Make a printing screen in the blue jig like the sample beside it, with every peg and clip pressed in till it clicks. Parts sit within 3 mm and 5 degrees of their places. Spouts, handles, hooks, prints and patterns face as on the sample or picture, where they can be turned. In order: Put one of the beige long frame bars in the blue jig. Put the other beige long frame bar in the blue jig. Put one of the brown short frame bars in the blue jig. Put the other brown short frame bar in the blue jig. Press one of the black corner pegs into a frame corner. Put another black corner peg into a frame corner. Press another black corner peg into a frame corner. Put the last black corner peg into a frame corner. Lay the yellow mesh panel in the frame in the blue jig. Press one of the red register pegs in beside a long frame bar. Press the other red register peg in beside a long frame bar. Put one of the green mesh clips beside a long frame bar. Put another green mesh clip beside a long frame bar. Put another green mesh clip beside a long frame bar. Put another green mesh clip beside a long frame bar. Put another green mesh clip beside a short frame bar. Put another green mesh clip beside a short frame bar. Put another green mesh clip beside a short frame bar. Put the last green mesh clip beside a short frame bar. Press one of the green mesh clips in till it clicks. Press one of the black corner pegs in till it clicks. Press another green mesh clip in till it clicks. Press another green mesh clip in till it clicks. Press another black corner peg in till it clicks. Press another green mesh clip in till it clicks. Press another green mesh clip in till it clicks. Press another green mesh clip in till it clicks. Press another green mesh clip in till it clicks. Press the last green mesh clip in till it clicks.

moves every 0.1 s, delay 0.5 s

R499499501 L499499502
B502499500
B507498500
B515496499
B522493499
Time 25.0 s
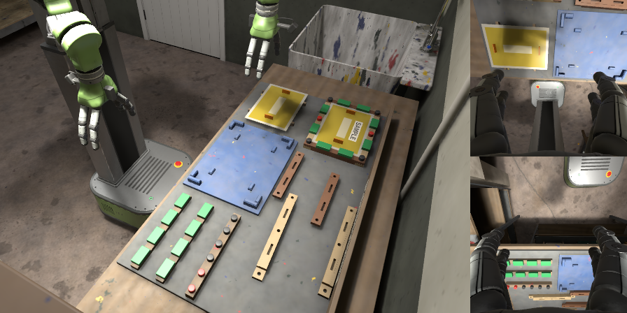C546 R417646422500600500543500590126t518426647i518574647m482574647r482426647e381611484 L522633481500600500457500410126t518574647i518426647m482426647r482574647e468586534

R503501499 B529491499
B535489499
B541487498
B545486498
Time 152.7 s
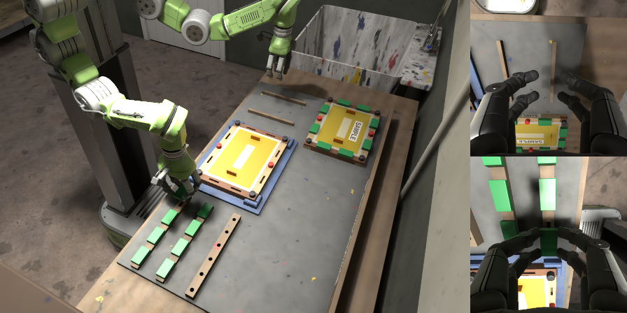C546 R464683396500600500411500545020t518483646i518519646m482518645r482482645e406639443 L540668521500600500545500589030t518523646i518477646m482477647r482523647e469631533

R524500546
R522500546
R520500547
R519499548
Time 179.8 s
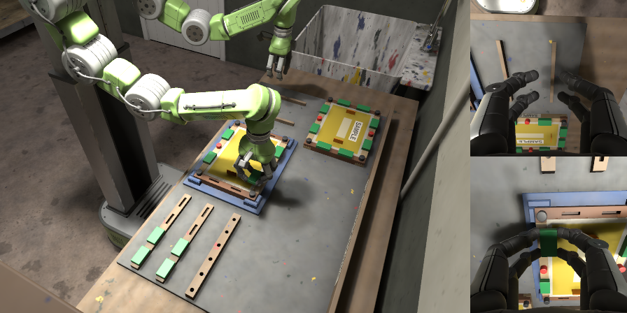C546 R515679406499600500411499545020t518482646i518518646m482518646r482482646e445630433 L540668521500600500545500589030t518523646i518477646m482477647r482523647e468631533

hold
hold
R498501500499501500500
R497503500499502499500
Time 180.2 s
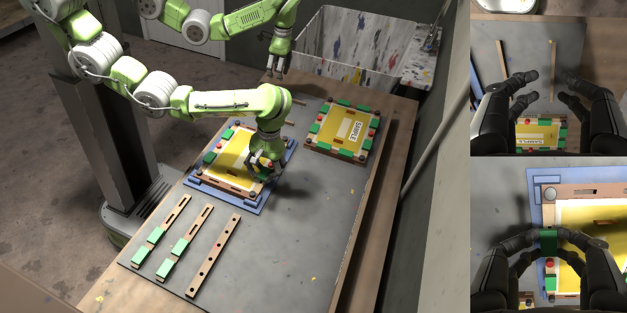C546 R522682412500600500411500545020t518482646i518518646m482518646r482482646e449630434 L541668521500600500545500589030t518523646i518477646m482477647r482523647e468631533

R498505500
R498506500
R499505500
R499504500
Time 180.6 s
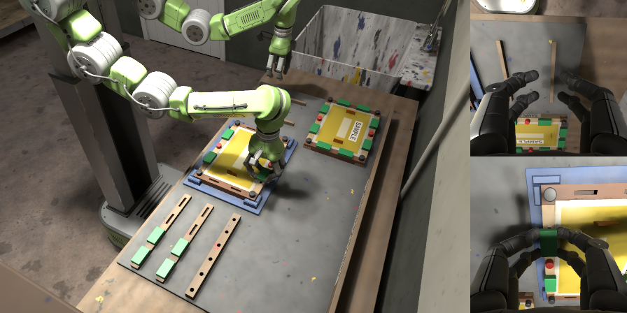C546 R522683412500600500411500545020t518482646i518518646m482518646r482482646e448630434 L540668521500600500545500589030t518523646i518477646m482477647r482523647e468631533

R499502500
hold
hold
hold
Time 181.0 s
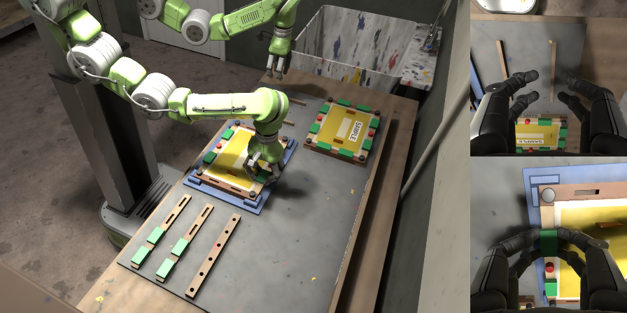C546 R521685412501600499411501546020t518482646i518518646m482518646r482482646e447631434 L540668521500600500545500589030t518523646i518477646m482477647r482523647e468631533

Rt500511496i500484494m500484494r500516494
R499498500t500501500i500499500m500499500r500501500
Rt500499500i500501500m500501500r500499500
Rt500499500i500501500m500501500r500499500
Rt500498500i500501500m500501500r500499500
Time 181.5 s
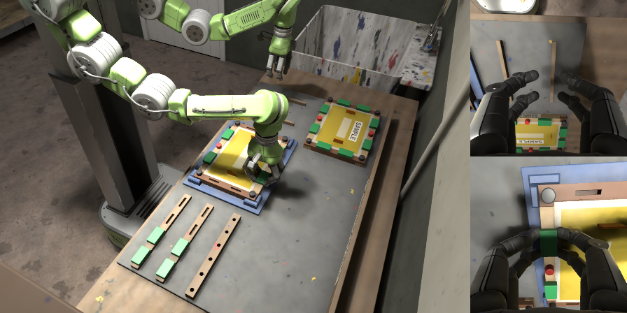C546 R521686412501600499411501546020t518482646i518518646m482518646r482483646e447632434 L540668521500600500545500589030t518523646i518477646m482477647r482523647e468631533

Rt500498500i500502500m500502500r500498500
R499497500t500494500i500506500m500506500r500493500
R498495500
R496490499t500496500
R492486496
R482485489t500499500
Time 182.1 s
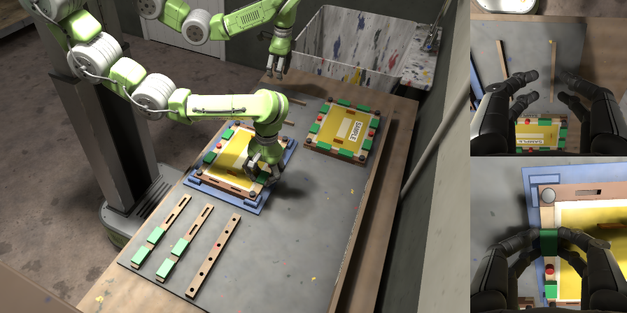C546 R521686412501600499411501546025t518480646i518521647m482521646r482480646e447632434 L540668521500600500545500589030t518523646i518477646m482477647r482523647e468631533

R472489483
R462495477500499501500
R457498473
R454500472
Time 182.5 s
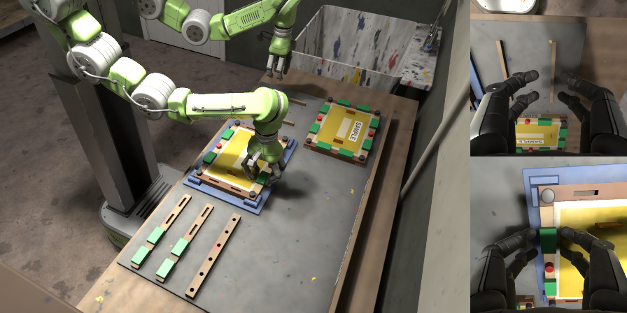C546 R521684412501600499411501546036t518474646i518526647m482526646r482474646e447631434 L541668521500600500545500589030t518523646i518477646m482477647r482523647e468631533

R454500472
R454500472
R455500472
R455500472
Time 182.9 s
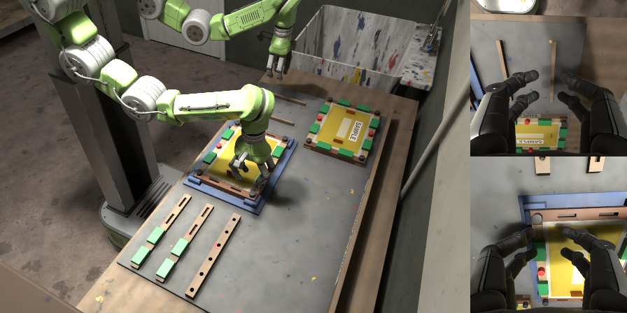C546 R510679405501600499411501546037t518473646i518527647m482527646r482473646e439633433 L540668521500600500545500589030t518523646i518477646m482477647r482523647e468631533

R455500472
R455500472500500501500
R455500472
R455500472500499501500
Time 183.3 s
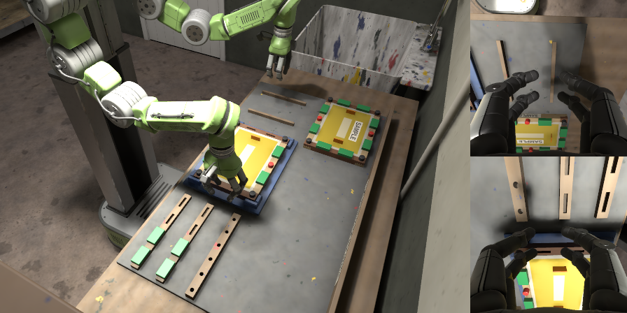C546 R494679395501600499411501546037t518473646i518527647m482527646r482473646e427636432 L540668521500600500545500589030t518523646i518477646m482477647r482523647e468631533

R456501473
R463505478
R472509484
R484515491
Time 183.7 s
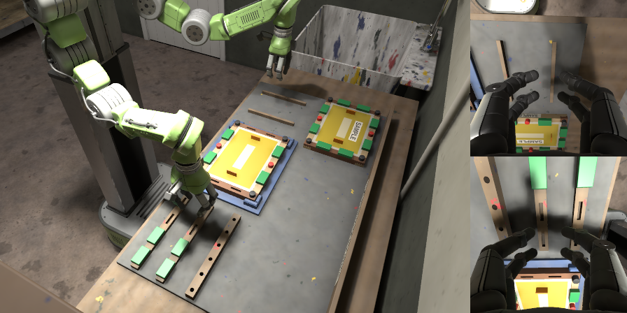C546 R472679381501600500411501546038t518473646i518527647m482527646r482473646e417637432 L540668521500600500545500589030t518523646i518477646m482477647r482523647e468631533

R493518496
R498515499
R499510500
R499505501
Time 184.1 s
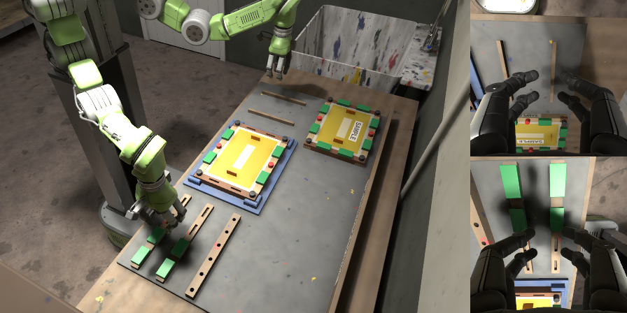C546 R454680370501600500411500545038t518473646i518527647m482527646r482473646e411637431 L540668521500600500545500589030t518523646i518477646m482477647r482523647e469631533

hold
hold
hold
hold
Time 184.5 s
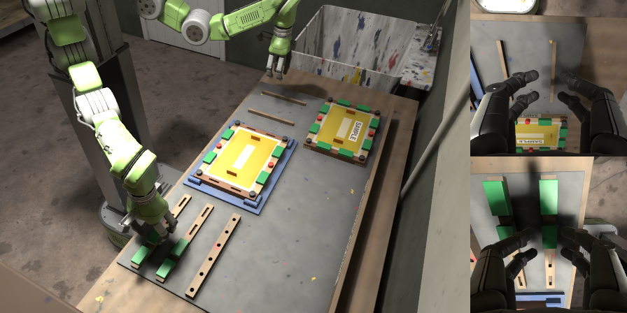C546 R450687367500600500411500545038t518473646i518527647m482527646r482473646e410639431 L540668521500600500545500589030t518523646i518477646m482477647r482523647e469631533

R500499501
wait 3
R499504501t500504500i500495500m500495500r500505500
R498508501m500491500
R498508500t500504500i500495500m500496500r500505500
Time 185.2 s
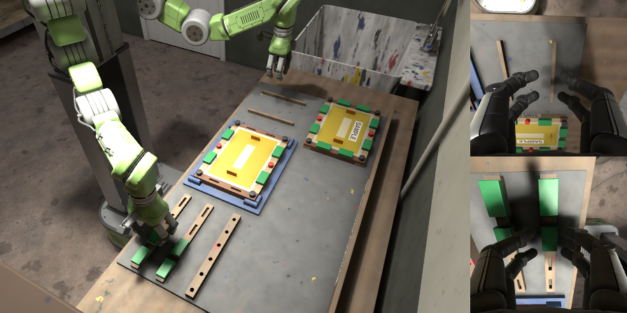C546 R450688367500600500411500545038t518473646i518527647m482527646r482473646e410640431 L540668521500600500545500589030t518523646i518477646m482477647r482523647e469631533

R498505500t500504500i500495500m500496500r500505500
Rt500504500i500495500m500497500r500505500
Rt500504500
Rt500504498i500492497m500492497r500508497
Rt500513495i500480492m500480492r500520492
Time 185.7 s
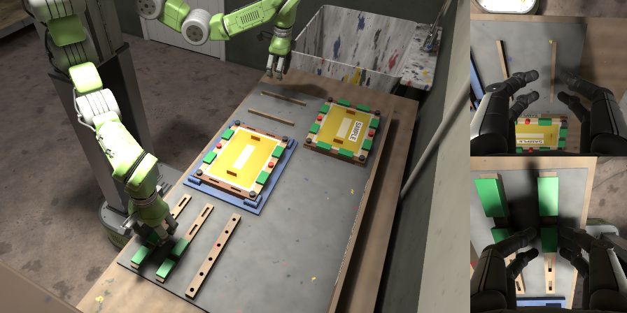C546 R450690367500600500411500545031t518476646i518524647m482523646r482476646e409641431 L540668521500600500545500589030t518523646i518477646m482477647r482523647e468631533

Rt500520491i500470485m500470485r500530485
Rt500520491i500470485m500470485r500530485
R499495500t500520491
R499490500m500471486
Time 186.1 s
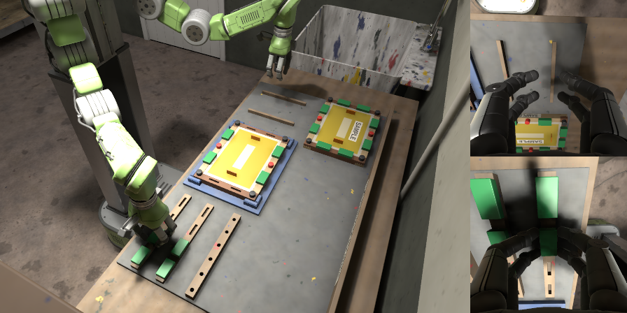C546 R450692367500600500411500545024t518480647i518520647m482520647r482480647e409641432 L540668521500600500545500589030t518523646i518477646m482477647r482523647e469631533

R499482501
R500476502500501500500
R504475507501503500500
R508478514501506500500
R515486525500510500500
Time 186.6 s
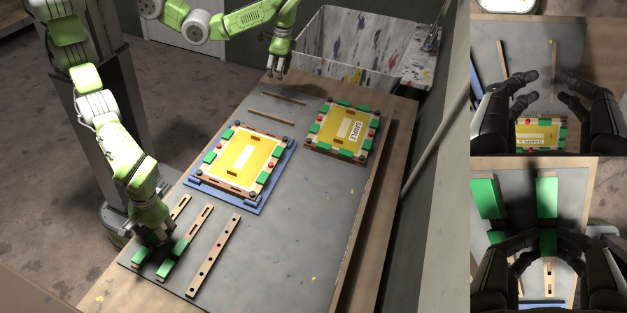C546 R450691367500600500411500545020t518481646i518517646m482518645r482482646e409641432 L540668521500600500545500589030t518523646i518477646m482477647r482523647e469631533

R522493535500515500500
R527497542501518500500
R528498545501520500500
R528500545500520500500
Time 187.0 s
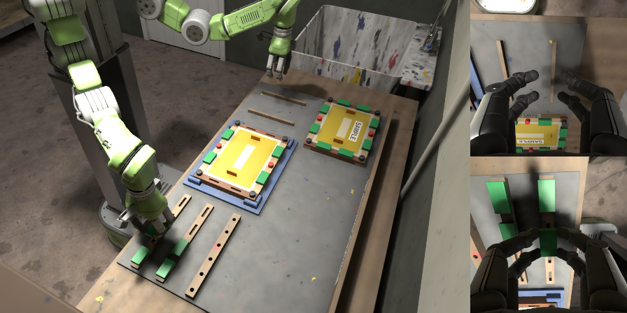C546 R450682368500600500412500547020t518481646i518517646m482518645r482482646e410638431 L540668521500600500545500589030t518523646i518477646m482477647r482523647e469631533

R528500544500520500500
R528500545501520499500
R529499545501520499500
R529499545501520499500
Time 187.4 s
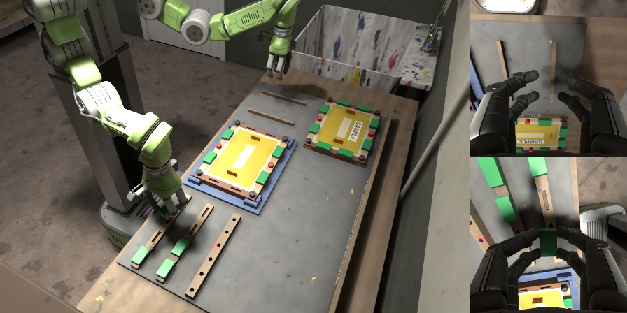C546 R459678382500600500423500564020t518481646i518517646m482518645r482482646e410638436 L540668521500600500545500589030t518523646i518477646m482477647r482523647e469631533

R528500545501520499500
R528500545501520500500
R528499544501520500500
R528499544501520499500
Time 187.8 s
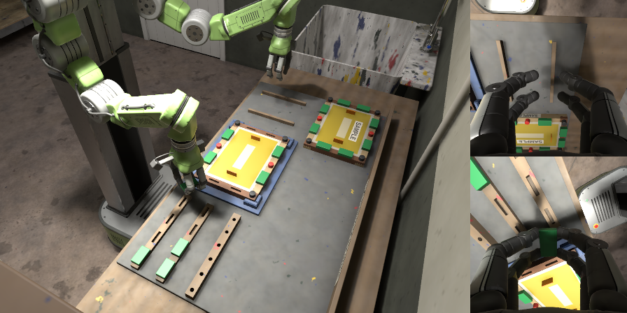C546 R470678399499600499442500581020t518481646i518517646m482518645r482482646e411641441 L540668521500600500545500589030t518523646i518477646m482477647r482523647e469631533

R528499545501520499500
R528499544501520499500
R528499544501520499500
R528499545501520500500
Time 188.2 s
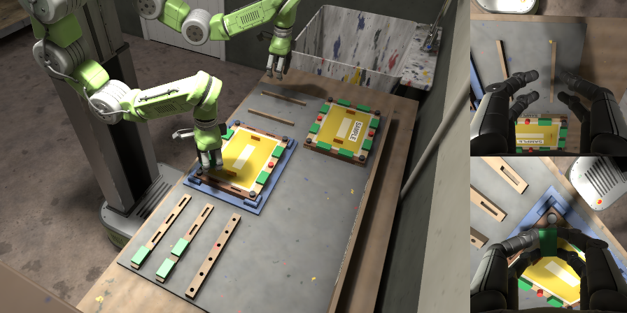C546 R484678420499600499472500596020t518481645i518517646m482518645r482482646e416643443 L540668521500600500545500589030t518523646i518477646m482477647r482523647e469631533

R528499545501519500500
R528499543501519499500
R526500539501518499500
R519504530501514499500
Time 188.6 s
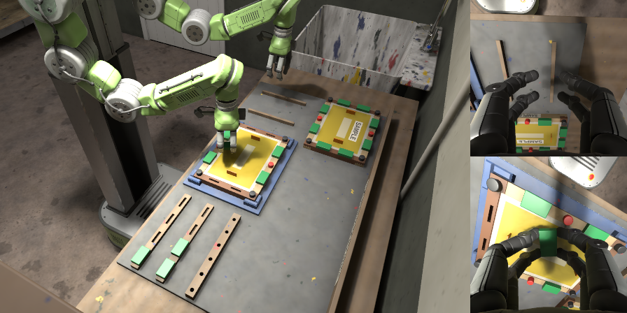C546 R496679440500600499502501600020t518481645i518517646m482518645r482482646e425644447 L540668521500600500545500589030t518523646i518477646m482477647r482523647e468631533

R512508520500510499500
R506508510
R501506502
R499503499501500499500
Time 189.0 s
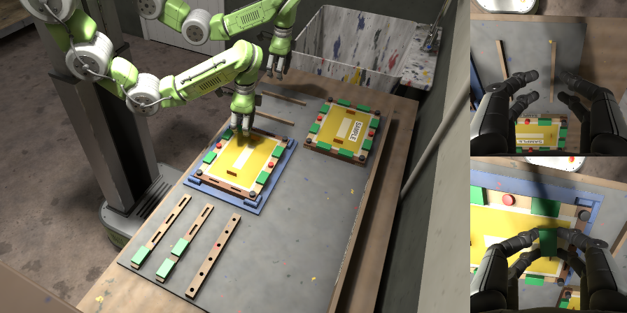C546 R509679459499600500530501595020t518481645i518517646m482518645r482482646e437643453 L541668521500600500545500589030t518523646i518477646m482477647r482523647e468631533

hold
hold
hold
hold
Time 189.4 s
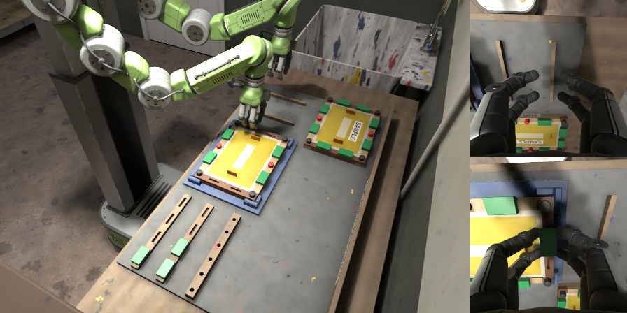C546 R515682469499600499545501589020t518481645i518517646m482518645r482482646e443641457 L541668521500600500545500589030t518523646i518477646m482477647r482523647e468631533

R498499499
R498499498
hold
hold
hold
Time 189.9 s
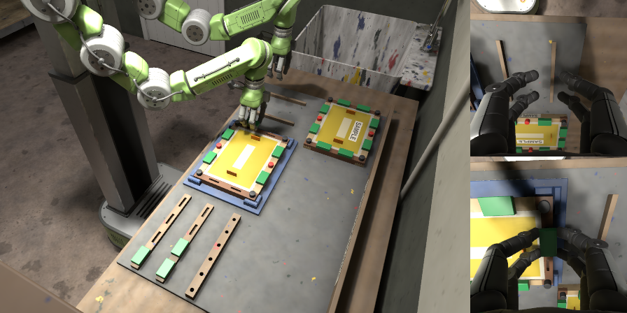C546 R515683469500600500545500589020t518481645i518517646m482518645r482482646e442641456 L541668521500600500545500589030t518523646i518477646m482477647r482523647e468631533

R498502500
R497504500499501501500
R497506499
R498506499
R498505499
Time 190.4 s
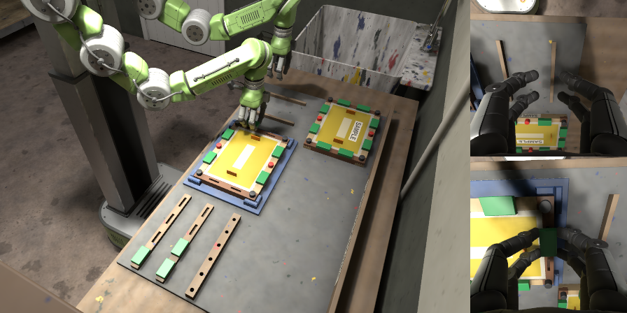C546 R515683468500600500545500589020t518481645i518517646m482518645r482482646e442641456 L540668521500600500545500589030t518523646i518477646m482477647r482523647e468631533

R499503500
R499502500
hold
hold
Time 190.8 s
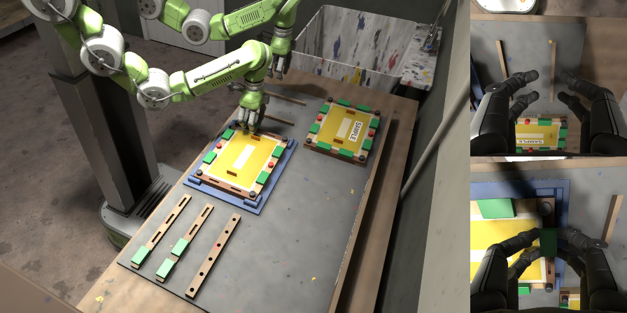C546 R515685468499600499546501589020t518481645i518517646m482518645r482482646e442642456 L541668521500600500545500589030t518523646i518477646m482477647r482523647e468631533

Rt500515494i500478490m500478491r500523490
R498498499t500505498i500492497m500492497r500508497
Rt500499500i500501500m500501500r500499500
Rt500499500i500501500m500501500r500499500
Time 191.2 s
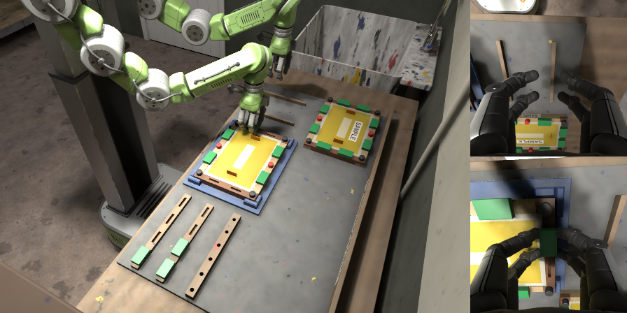C546 R515686469499600499546501589020t518481645i518517646m482518645r482482646e441642456 L541668521500600500545500589030t518523646i518477646m482477647r482523647e468631533

R499499500t500498500i500501500m500501500r500499500
Rt500498500i500501500m500502500r500498500
R499498500t500495500i500506500m500505500r500494500
R499495499t500495500i500507500m500506500r500494500
R498489497500498500500
R495485492500497500500
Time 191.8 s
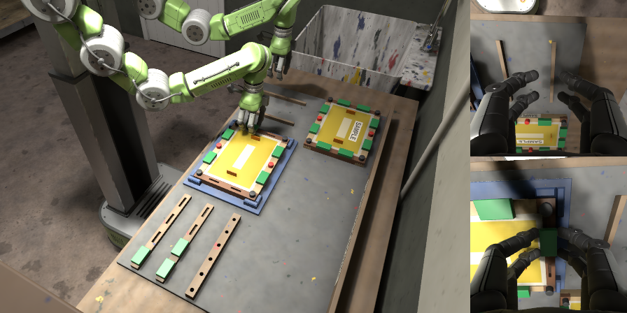C546 R515686468499600499546501589024t518479646i518520646m482520646r482480646e441642456 L541668521500600500545500589030t518523646i518477646m482477647r482523647e468631533

R490486481500493500500
R485490470500488500500t500500501
R481494459500483500500
R479498453500481500500
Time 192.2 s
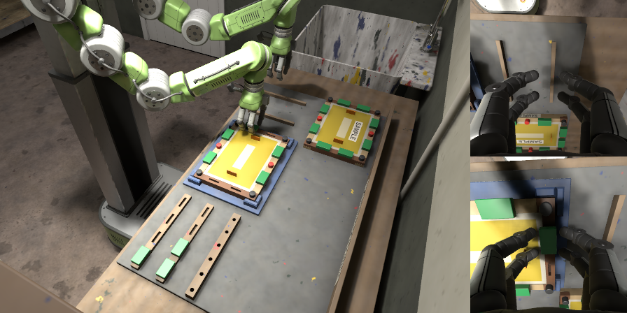C546 R515685468499600499545501589035t518474646i518525646m482525646r482475646e441642456 L541668521500600500545500589030t518523646i518477646m482477647r482523647e468631533

R478500451500480501500
R478500451500479501500m500500501
R478500451500479500500
R477500451499480500500
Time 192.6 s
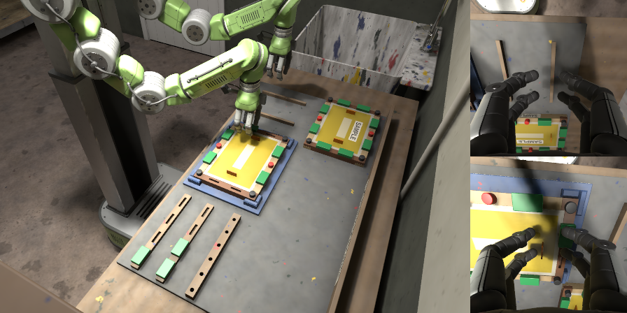C546 R510680459500600499533501594038t518473646i518527646m482527646r482473646e439643453 L541668521500600500545500589030t518523646i518477646m482477647r482523647e468631533

R478500452499480501500
R478500452499480501500
R478499451499480500500
R478499451500480500500
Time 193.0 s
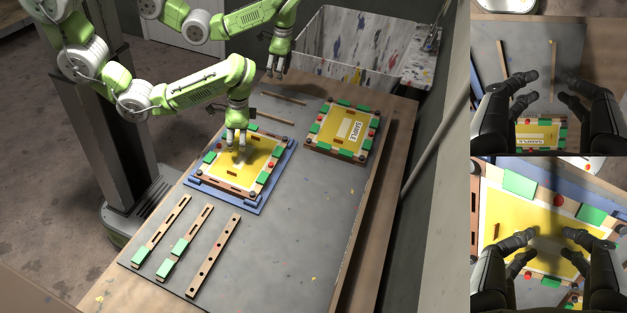C546 R501679438500600500503500600037t518473647i518527646m482527647r482473646e431644446 L540668521500600500545500589030t518523646i518477646m482477647r482523647e468631533

R478499452500480500500
R478500452499479500500
R478500452499480500500
R478499452499480500500
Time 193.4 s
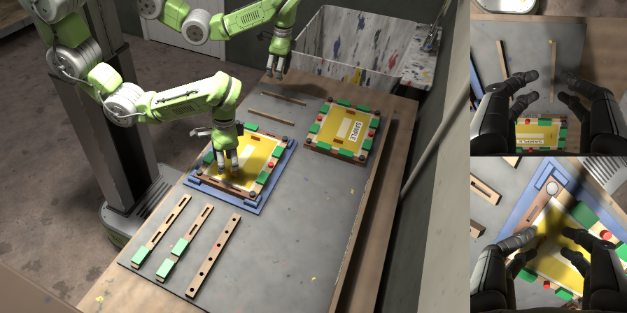C546 R492680417499600500474500597037t518473647i518527646m482527647r482473646e425643441 L540668521500600500545500589030t518523646i518477646m482477647r482523647e468631533

R478499452499480500500
R478499452499480500500
R478499452499480500500
R479500454499480500500
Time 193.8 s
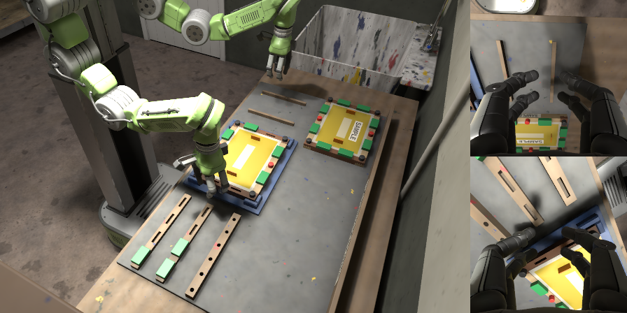C546 R484680399500600501450499586037t518473647i518527646m482527647r482473646e421642435 L540668521500600500545500589030t518523646i518477646m482477647r482523647e468631533

R482504461499483500500
R486508470499487500500
R492514482499493500500
R496517492499497500500
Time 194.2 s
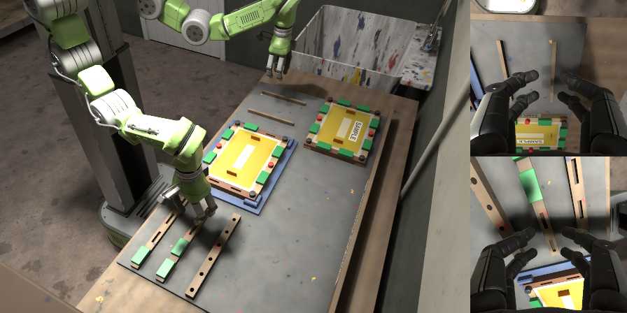C546 R475680378500600501427499568037t518473647i518527646m482527647r482473646e421639428 L540668521500600500545500589030t518523646i518477646m482477647r482523647e468631533

R498515499
R499509501
R499504502
hold
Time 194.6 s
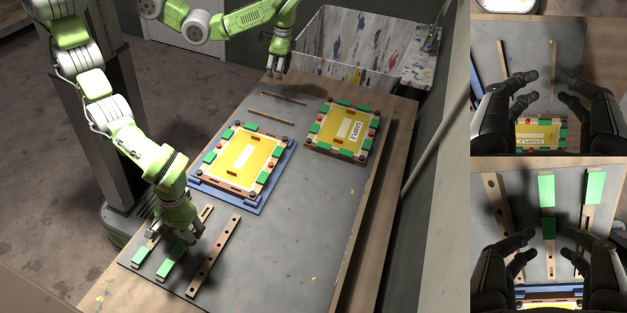C546 R468682360500600501412499547037t518473647i518527646m482527647r482473646e421636419 L540668521500600500545500589030t518523646i518477646m482477647r482523647e468631533

hold
Re500483500
hold
hold
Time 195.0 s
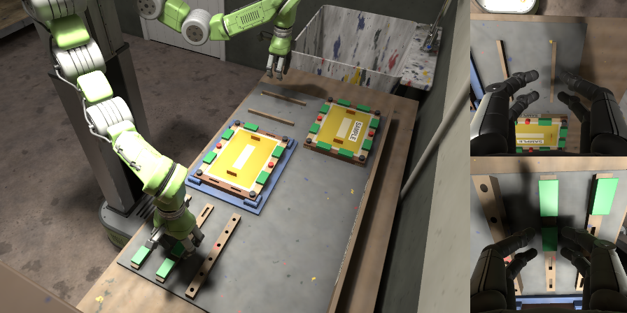C546 R467688358500600500411500545037t518473647i518527646m482527647r482473646e421638419 L540668521500600500545500589030t518523646i518477646m482477647r482523647e468631533

R500500501
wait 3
R499503501t500505500i500495501m500494500r500505501
R498507502500499499500i500491501r500509501
R498507502t500506500i500495500m500494500r500505500
R498505501t500505500i500494500m500495500r500506500
Rt500507498i500491497m500490497r500509497
R499501500t500514495i500479492m500479492r500521492
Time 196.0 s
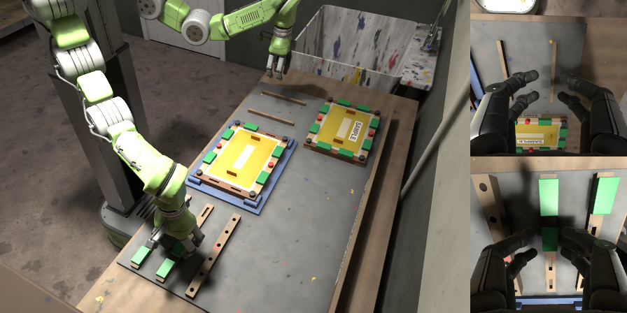C546 R467689358500600500411500545037t518473647i518527646m482527647r482473646e421638419 L540668521500600500545500589030t518523646i518477646m482477647r482523647e468631533

Rt500521490i500470485m500470485r500530485
Rt500518492i500473487m500473487r500527487
Ri500475488m500474488r500525488
R499499501i500474488r500526488
